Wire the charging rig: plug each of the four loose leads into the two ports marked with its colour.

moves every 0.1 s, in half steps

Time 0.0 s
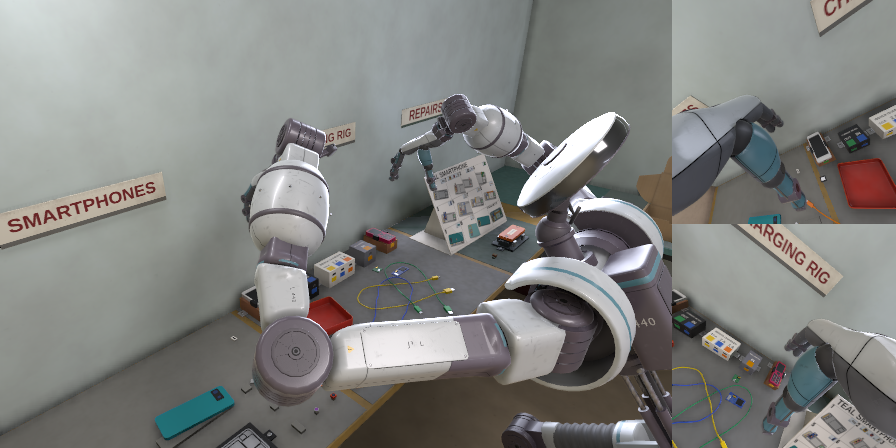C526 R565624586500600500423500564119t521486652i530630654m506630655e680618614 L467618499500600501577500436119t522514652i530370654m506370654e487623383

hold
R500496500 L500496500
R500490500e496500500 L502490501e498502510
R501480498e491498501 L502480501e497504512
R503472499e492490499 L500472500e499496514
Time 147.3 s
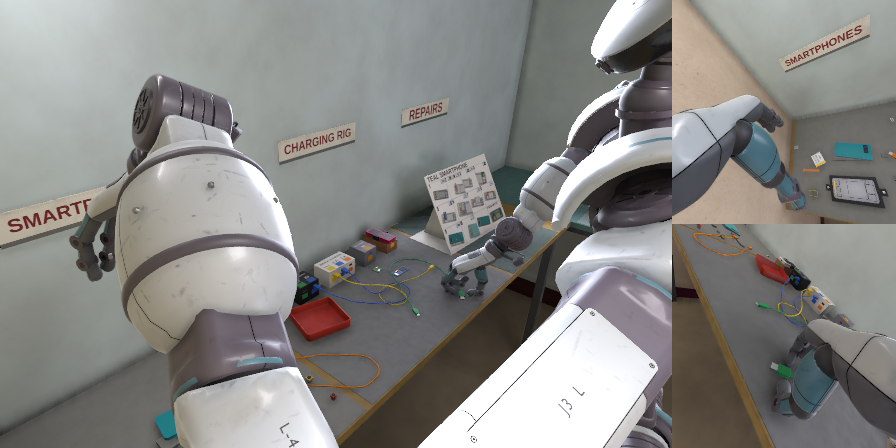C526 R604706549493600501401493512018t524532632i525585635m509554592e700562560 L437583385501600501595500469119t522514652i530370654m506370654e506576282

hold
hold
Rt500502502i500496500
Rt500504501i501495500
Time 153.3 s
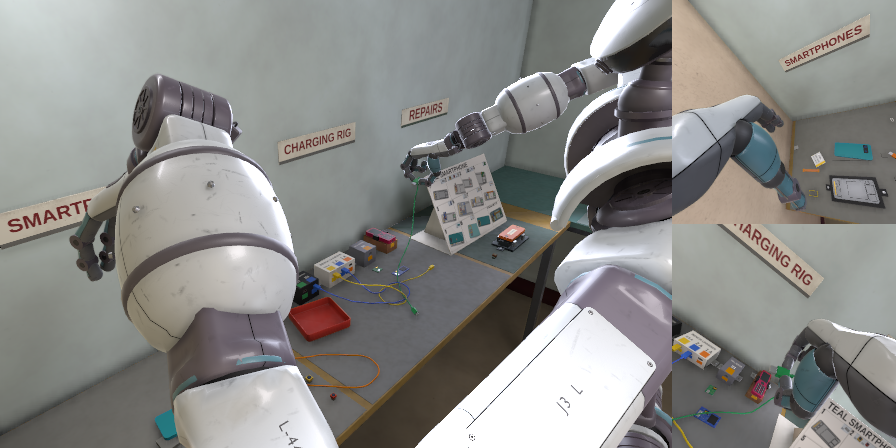C526 R568627596485597518425477562003t524540632i528571635m509555579e699530556 L437583385501600501595500469119t522514652i530370654m506370654e506577282

R431418453513526520500
R436422440512528520500
R441430427507528520500
R444440419504528521500
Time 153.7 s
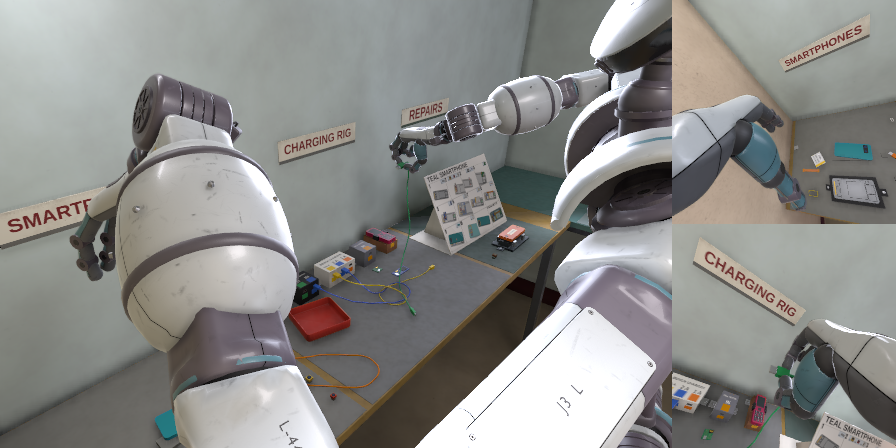C526 R556612587477593528441464572003t524540632i528571635m509555579e696545561 L437583385501600501595500469119t522514652i530370654m506370654e506577282

R448458419499528519500
R450474420496526516500e412660532
R448490419492526514500e388652526
R444502415488528513500e362630522
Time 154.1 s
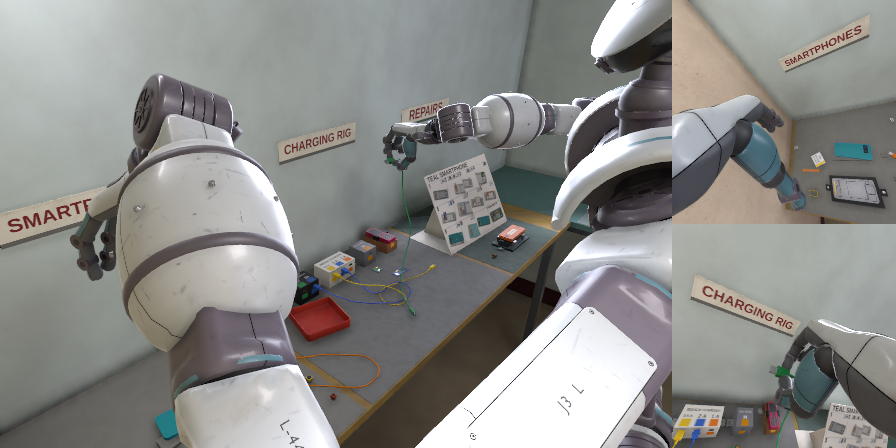C526 R546604571470590531460459582003t524540632i528571635m509555579e680574567 L437583386501600501595500469119t522514652i530370654m506370654e506576282

R441520410486532509500e342606518
R443536406483534504500e331598508
R452544416484530502500e348590493
R469544442486522497500
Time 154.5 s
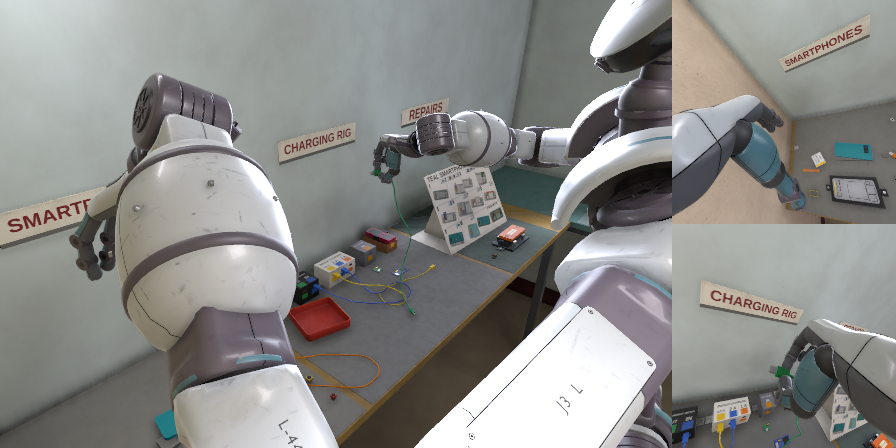C526 R534609551470592527484467593003t524540632i528571635m509555579e650594569 L436583385501600501595500470119t522514652i530370654m506370654e506576282

R483532467491512496500e439524495
R491524479495508496500e463466511
R495524481494508498500t503511496e468430520
R495526481493508497500e468422520
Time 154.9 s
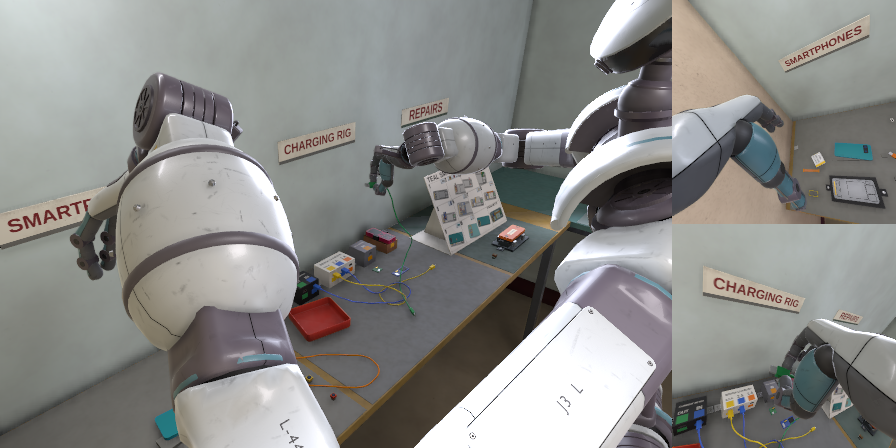C526 R532614545474593526491471595003t524540633i528571635m509555579e640591570 L437582386500600501595500469119t522514652i530370654m506370654e506576282

R493526480493508497500e468430515
R492524482493508495500e463438511
R492528477491512494500e454436507
R490540470490514494500e438438503
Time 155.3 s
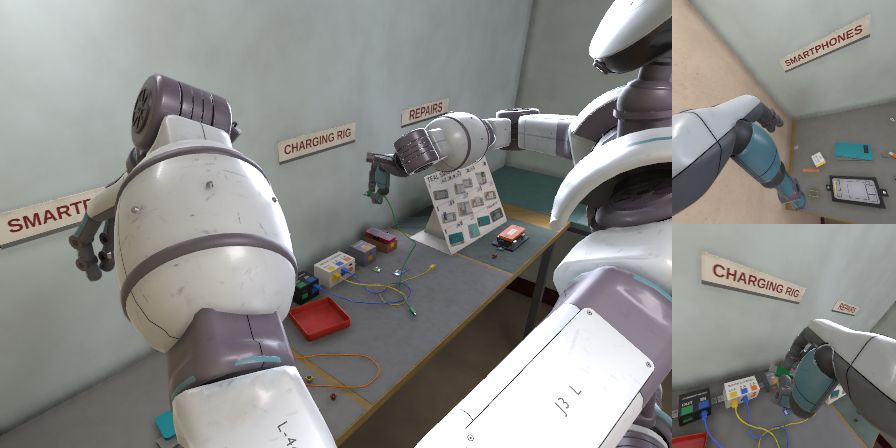C526 R530620541478595523497476597003t525540633i528571635m509555579e633578572 L436583385501600501595500469119t522514652i530370654m506370654e506577282

R486546464487516495500e430442498
R483556461486520492500e424460496
R477570456484526491500e409476485
R467586452482532491500e396498475
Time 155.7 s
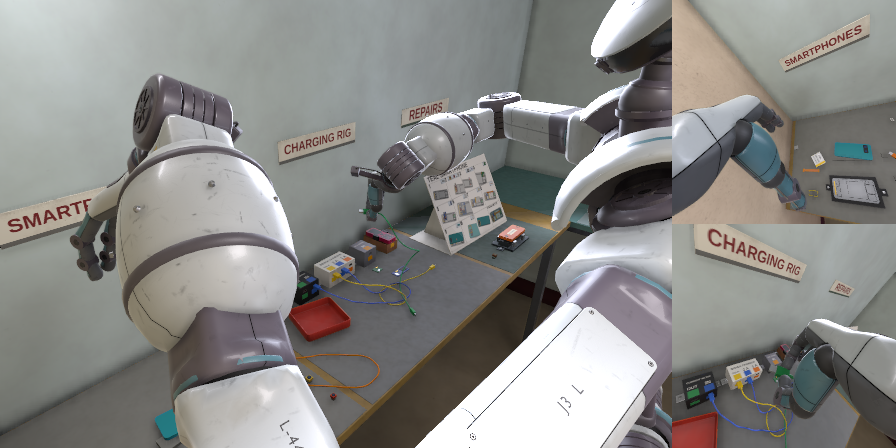C526 R527631533484597517511484598003t525540633i528571635m509555579e617569571 L437583385501600501595500469119t522514652i530370654m506370654e506576282

R458598453484534491500e392522468
R453602462486536492500e398542464
R447602470490538494500e402538459
R442600479491538494500e406534454
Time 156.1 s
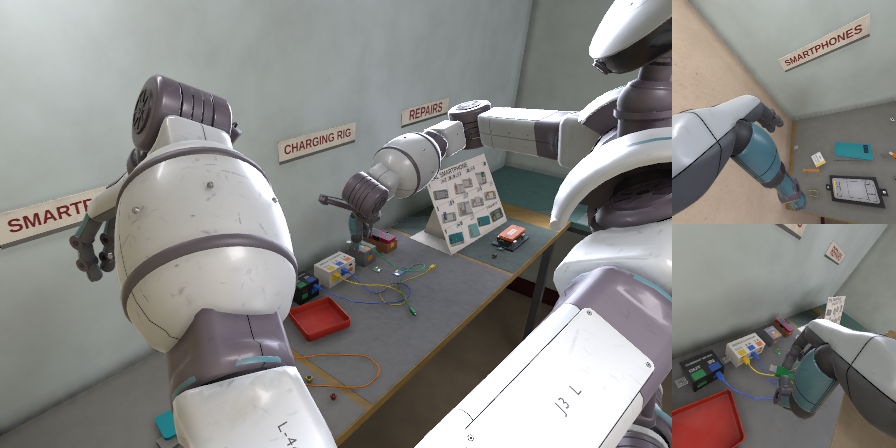C526 R520649525492599511532492595003t525540633i528571635m509555579e596576563 L436583385501600501595500469119t522514652i530370654m506370654e506577282

R438598484493538495500e415542449
R438602488495538496500e426560447
R439602495496538499500e435568446
R439600501496538499500e442568445
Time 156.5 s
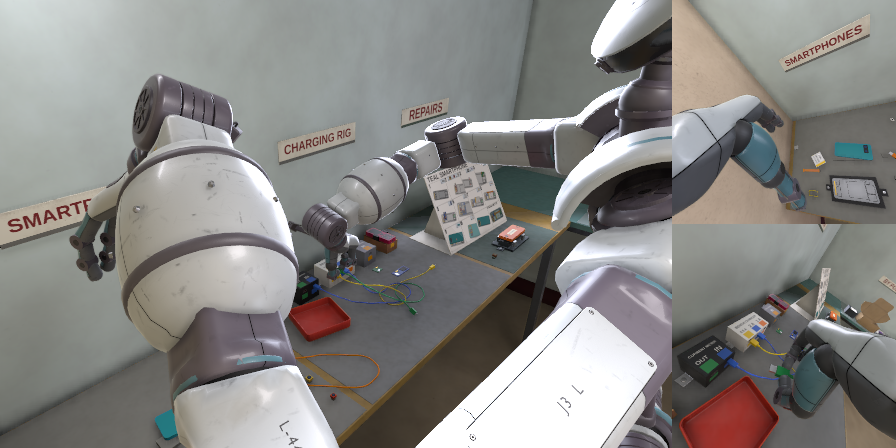C526 R508670522498600509556494583003t525540633i528571635m509555579e580586552 L436583385501600501595500469119t522514652i530370654m506370654e506576282

R441598509497538501500e448564442
R444594516499536502500e452558442
R449576525501526503500
R455554532501514503500
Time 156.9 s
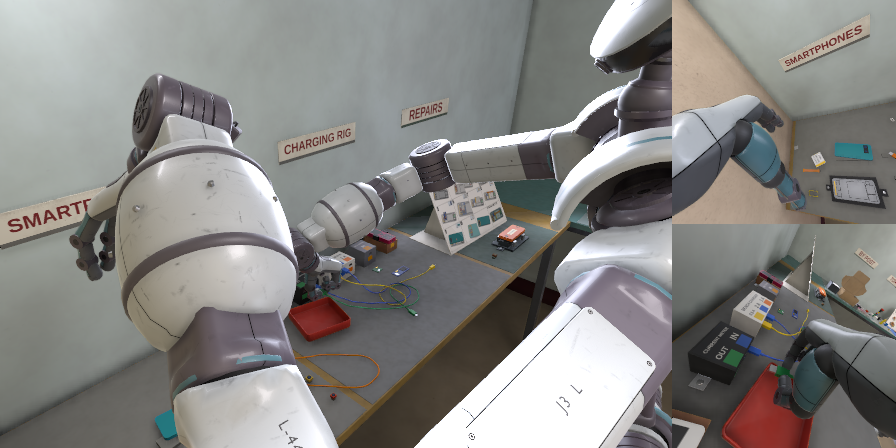C526 R495691525502600507577494564003t525540633i528571635m509555579e570598540 L436583385501600501595500469119t522514652i530370654m506370654e506577282

R465528529
R478516523500500504500
R488506513
hold
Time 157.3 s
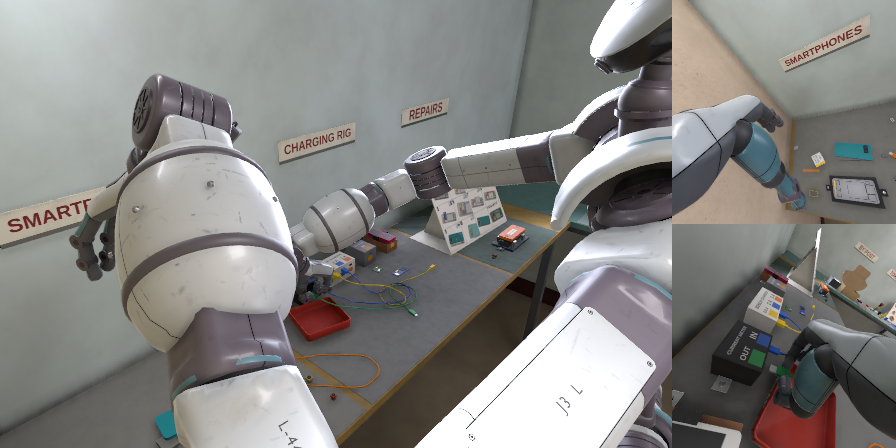C526 R490696529500600507578495562003t525540633i528571635m509555579e567600537 L436583385501600501595500469119t522514652i530370654m506370654e506576282

hold
hold
hold
R497500503499498497500
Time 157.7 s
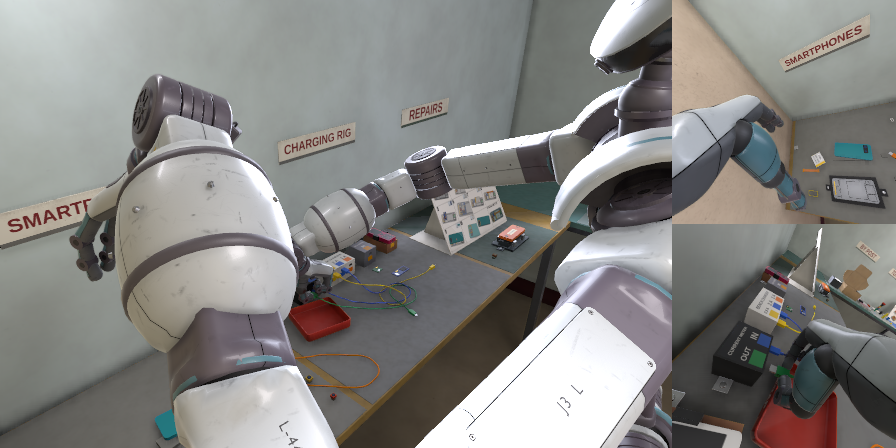C526 R490696530500600507578496563003t525540633i528571635m509555579e567600537 L436583385501600501595500469119t522514652i530370654m506370654e506576282

R493498506497494497500
R491498507495494496500
R490498509497494497500
R489500511
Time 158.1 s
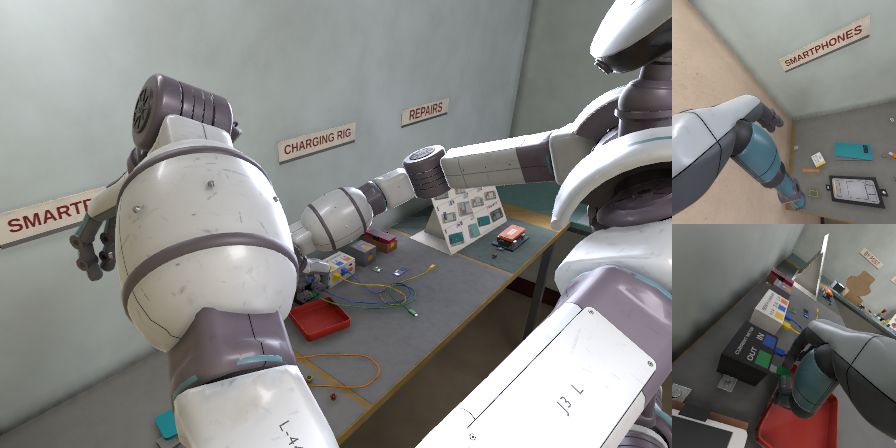C526 R488695531502600505575495565003t525540633i528571635m509555579e566600536 L436583385501600501595500469119t522514652i530370654m506370654e506576282

R489500511
hold
hold
hold
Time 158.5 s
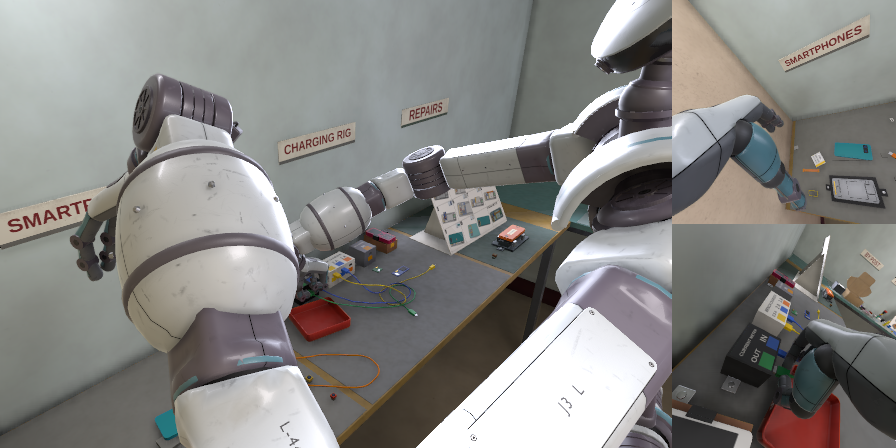C526 R487695532502600505575495566003t525540633i528571635m509555579e565600536 L437583385501600501595500469119t522514652i530370654m506370654e506576282

hold
R496502505
R493502508
R490502509
R488502513
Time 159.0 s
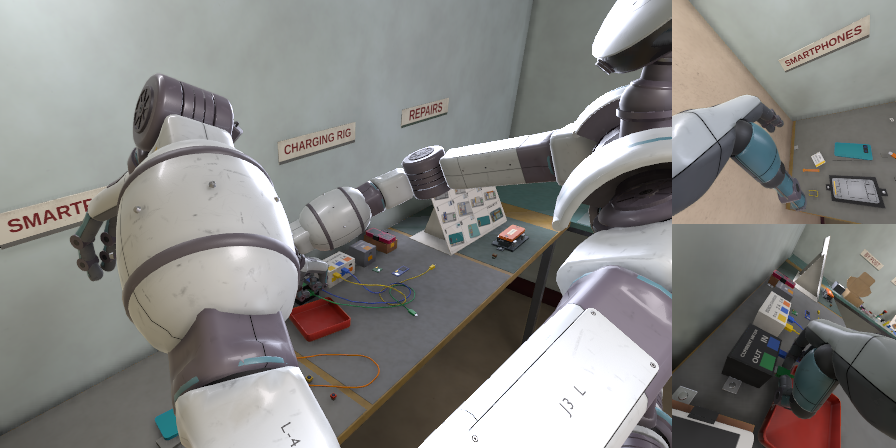C526 R487695532502600505575495566003t524540633i527571635m509555579e565600535 L437583385500600501595500469119t522514652i530370654m506370654e506576282

R486502514
R486504514
hold
Rt502509497i502489495
